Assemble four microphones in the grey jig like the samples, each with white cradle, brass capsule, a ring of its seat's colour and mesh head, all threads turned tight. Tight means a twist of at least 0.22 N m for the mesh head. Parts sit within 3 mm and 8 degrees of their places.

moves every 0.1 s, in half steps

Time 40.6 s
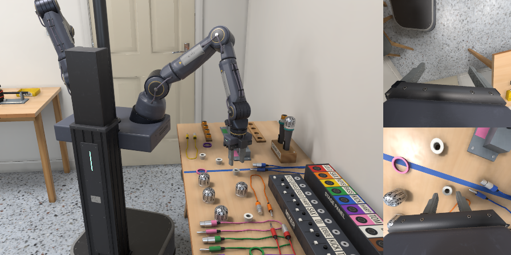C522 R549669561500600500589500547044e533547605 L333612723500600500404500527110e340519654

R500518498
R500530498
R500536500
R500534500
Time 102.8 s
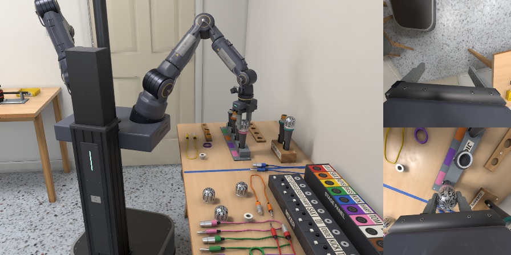C522 R562647607500600501587500550045e517538646 L333613724500600500404500527110e340519654

R500502498498618500500
R500502498498618500500e506542551
R499502498498618500500
R499504498498618500500
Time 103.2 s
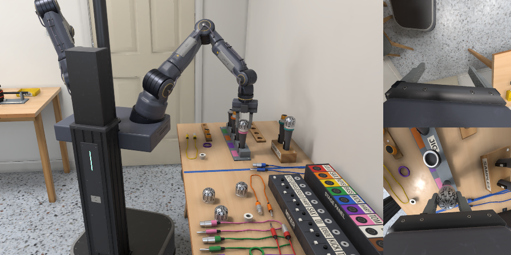C522 R562647607500600501595500469045e518546655 L333613724500600500404500527110e340519654

R499504498498618501500
R499504498500620502500e509548539
R499504498500616502500
R498504500500618502500
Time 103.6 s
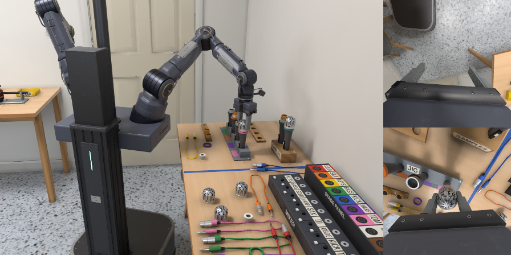C522 R562647607500600500540500409045e519554662 L333613724500600500404500527110e340519654

R498504500500618502500e507546531
R498504500500616502500
R498504500500606500500e506544524
R498504500500592500500e505544522
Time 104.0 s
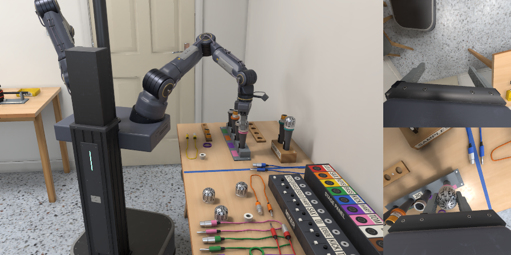C522 R562647607500600500464500407045e520562668 L332613724500600500404500527110e340519654

R498504500500556500500
hold
hold
hold
R500504500501502502510
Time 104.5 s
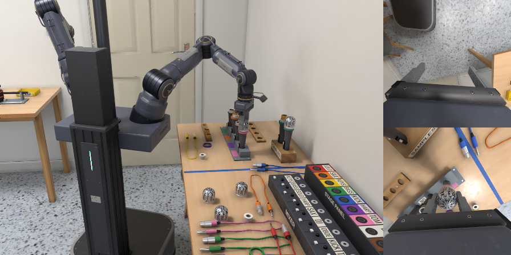C522 R562647607500600500449500414045e520566669 L332613724500600500404500527110e340519654

hold
hold
hold
hold
hold
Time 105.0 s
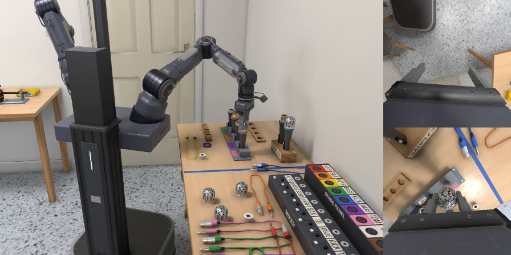C522 R562647607500600500449500414045e521566669 L332613724500600500404500527110e340519654

hold
hold
R499498498500496500500
R499498498500476498500
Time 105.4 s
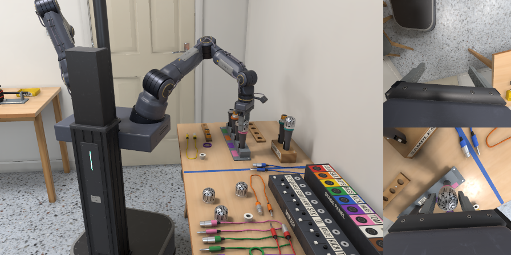C522 R562648607499600500449500414055e521566669 L333612724500600500404500527110e340519654

R498498500500452498500
R498498500500422500500e498480491
R500498500500398500500
R500498498500386500500e496470483
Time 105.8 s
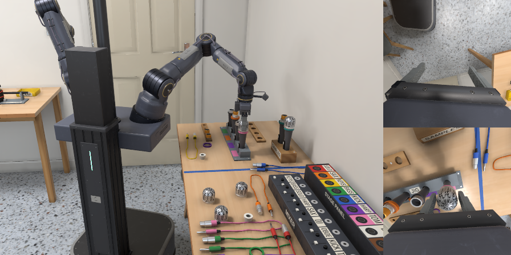C522 R562648607500600500499500400055e520561667 L333612724500600500404500527110e340518654

R499498498500386500500
R498500500500386500500
R500498500500386500500e495464476
R500498498500386500500
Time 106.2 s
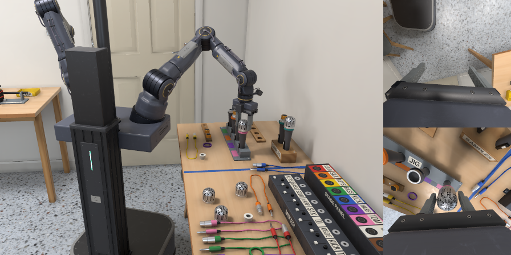C522 R562648607500600500573500431055e519554662 L333612724500600500404500527110e340519654

R499500498500384500500
R499500498502384500500e496464466
R499498498500384500500
R500498498500386500500
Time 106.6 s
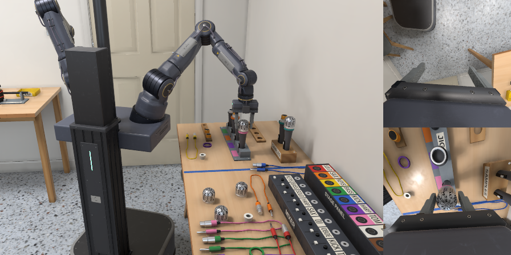C522 R562648607500600500600500509055e518546655 L333612724500600500404500527110e340519654

R498498500500386500500e495466462
R499500498500386500500
R499500498500382500500
R499498498500384500500
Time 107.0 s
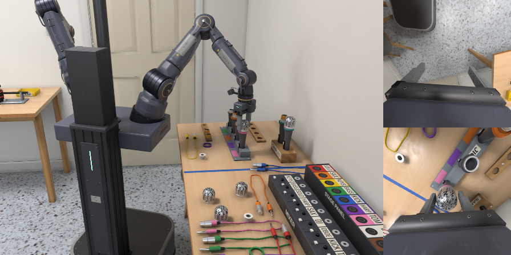C522 R562648607500600500561500579055e517539646 L333613724500600500404500527110e340518654

R498498500500384500500e492474455
R498498500500384502500
R499500498500382500500
R500498498500382500500
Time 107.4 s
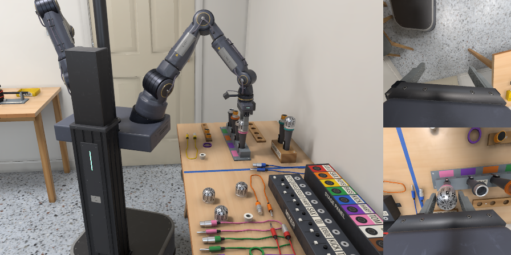C522 R562648607500600500482500598055e516533637 L333612724500600500404500527110e340519654

R499498498500386500500e497486462
R500498500500386500500
R498500500500386500500
R499500498500384500500
